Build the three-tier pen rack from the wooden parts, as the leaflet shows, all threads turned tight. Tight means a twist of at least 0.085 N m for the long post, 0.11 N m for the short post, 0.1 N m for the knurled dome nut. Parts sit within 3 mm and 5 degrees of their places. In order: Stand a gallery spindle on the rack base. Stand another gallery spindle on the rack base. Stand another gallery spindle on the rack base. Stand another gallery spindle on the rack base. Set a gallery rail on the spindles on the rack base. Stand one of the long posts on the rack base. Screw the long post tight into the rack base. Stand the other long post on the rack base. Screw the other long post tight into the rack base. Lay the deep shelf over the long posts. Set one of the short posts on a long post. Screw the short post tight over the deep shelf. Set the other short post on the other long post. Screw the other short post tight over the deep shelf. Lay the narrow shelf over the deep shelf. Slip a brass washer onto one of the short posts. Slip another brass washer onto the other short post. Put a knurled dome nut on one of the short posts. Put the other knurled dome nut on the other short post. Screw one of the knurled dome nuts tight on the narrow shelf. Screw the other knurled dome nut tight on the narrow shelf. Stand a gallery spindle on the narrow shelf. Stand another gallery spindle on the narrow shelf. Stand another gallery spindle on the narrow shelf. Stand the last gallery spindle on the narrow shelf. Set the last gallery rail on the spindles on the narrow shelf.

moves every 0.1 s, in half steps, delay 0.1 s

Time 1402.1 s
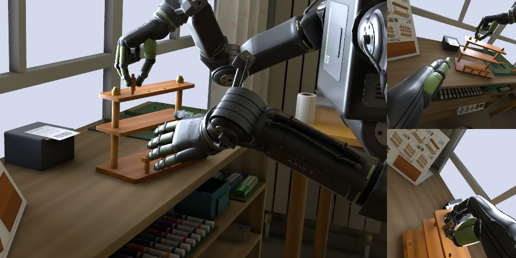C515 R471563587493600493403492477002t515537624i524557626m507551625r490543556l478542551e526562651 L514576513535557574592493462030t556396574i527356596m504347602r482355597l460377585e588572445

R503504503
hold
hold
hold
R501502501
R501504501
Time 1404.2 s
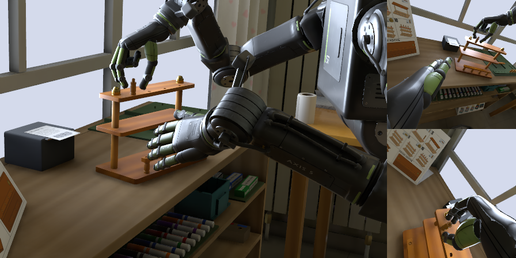C515 R471562587493600493403492477024t516527625i524566625m507566626r490541565l478540559e525561651 L514576513535557574592493462030t556396574i527356596m504347602r482355597l460377585e588572445

R520454534500498500500
R536470563500496500500
R547494586500496500500
R553506597501496499500
R555508598501496499500
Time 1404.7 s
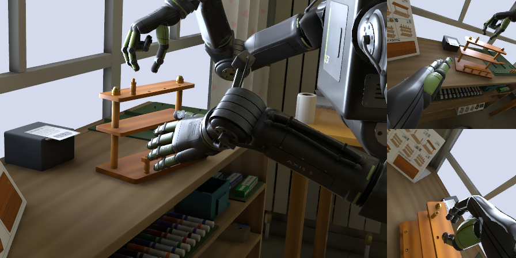C515 R479556601493600493404492475026t515526625i524567625m507567626r490541566l478540559e534560665 L514576513534557574592493462030t556396574i527356596m504347602r482355597l460377585e588572445

R555508596501496499500
R555508596501494499500
R555508596
R555510596501496499500
R552514590503494500500e615496543
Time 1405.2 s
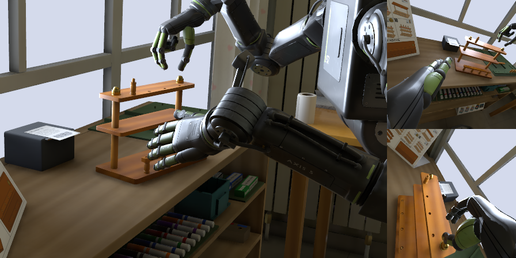C515 R494559630494600494405492470026t515526625i524567625m507567626r490541566l478540559e563556686 L514576513534557574592493462030t556396574i527356596m504347602r482355597l460377585e588572445

R549522584e598534509
R546536582500496500500e592556486
R545550580501496499500e593554479
R545556580501496499500
R546560582501496499500
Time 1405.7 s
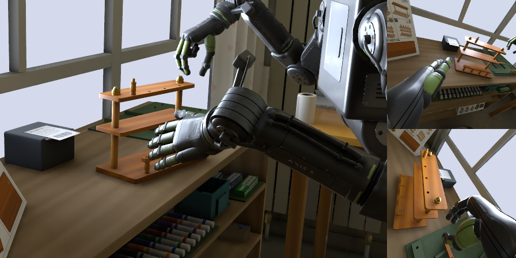C515 R506568650493600495406492466026t515526625i524567625m507567626r490541566l478540559e589568683 L514576513534557574592493463030t556396574i527356596m504347602r482355597l460377585e588572445

R546560582501496499500
R546560582503496497500
R545562580503496497500
R545560580501496499500
R543556579503496500500
